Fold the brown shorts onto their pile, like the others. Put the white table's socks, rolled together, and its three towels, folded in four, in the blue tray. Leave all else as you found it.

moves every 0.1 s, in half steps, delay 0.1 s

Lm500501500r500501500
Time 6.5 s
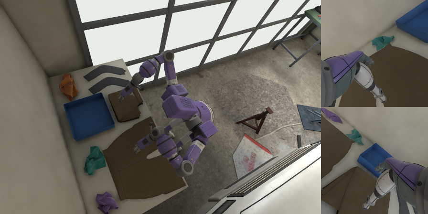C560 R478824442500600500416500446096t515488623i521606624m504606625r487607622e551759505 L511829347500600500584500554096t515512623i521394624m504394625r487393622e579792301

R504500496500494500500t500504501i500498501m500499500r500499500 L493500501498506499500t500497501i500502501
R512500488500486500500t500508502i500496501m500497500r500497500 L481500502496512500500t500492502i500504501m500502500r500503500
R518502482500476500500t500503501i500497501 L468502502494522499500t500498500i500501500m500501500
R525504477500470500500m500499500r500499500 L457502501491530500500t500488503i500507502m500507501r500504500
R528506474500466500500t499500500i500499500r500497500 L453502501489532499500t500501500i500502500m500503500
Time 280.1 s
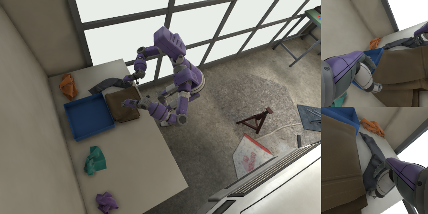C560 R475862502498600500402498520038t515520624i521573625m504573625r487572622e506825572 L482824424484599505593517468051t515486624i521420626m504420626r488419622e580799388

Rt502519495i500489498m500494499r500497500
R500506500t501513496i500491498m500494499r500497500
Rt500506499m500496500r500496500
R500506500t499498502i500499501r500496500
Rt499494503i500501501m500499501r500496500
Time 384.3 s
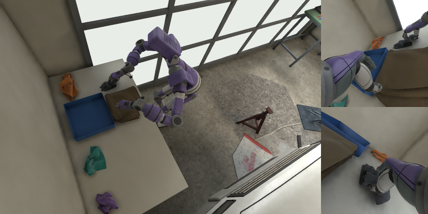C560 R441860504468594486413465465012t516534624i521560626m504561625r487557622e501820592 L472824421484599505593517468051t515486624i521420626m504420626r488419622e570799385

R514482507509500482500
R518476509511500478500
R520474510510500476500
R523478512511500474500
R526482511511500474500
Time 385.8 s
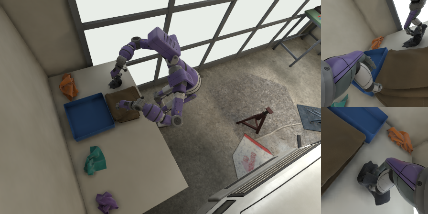C560 R452849509528595513413531462010t516534624i521559626m504559624r487555622e489805581 L472824421484599505593517468051t515486624i521420626m504420626r488419622e570799385

R478498489512496477500
R477504488512496475500
R477508488512496475500r500498500
R476514486512496475500
R474520485513496478500
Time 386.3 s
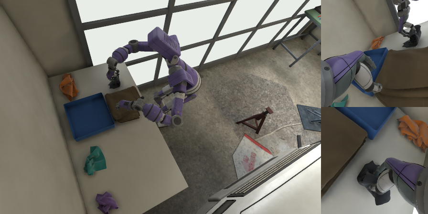C560 R447849506548584524424554463010t516534624i521558626m504559624r487555622e484802566 L472824421484599505593517468051t515486624i521420626m504420626r488419622e570799385

R472526484513496478500
R473526487512496481500
R478520489507498486500
R486514493504498491500
R494508499504500496500
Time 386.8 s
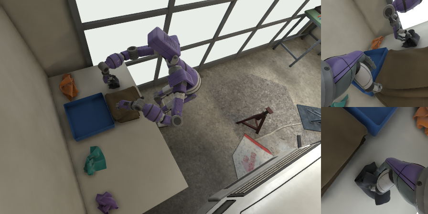C560 R441854503562571533438571467010t516533624i521558625m504559624r487555622e484798541 L472824421484599505593517468051t515486624i521420626m504420626r488419622e570799385

R497504501503500499500
hold
R500500500
hold
hold
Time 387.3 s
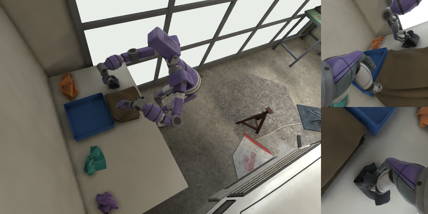C560 R441855503564569535439572467010t516533624i521558625m504559624r487554622e485797535 L472824421484599505593517468051t515486624i521420626m504420626r488419622e570799385

R496502498497500505500
R495506497495502511500
R493508496493504514500
R495508497492504512500
R497504496495502506500
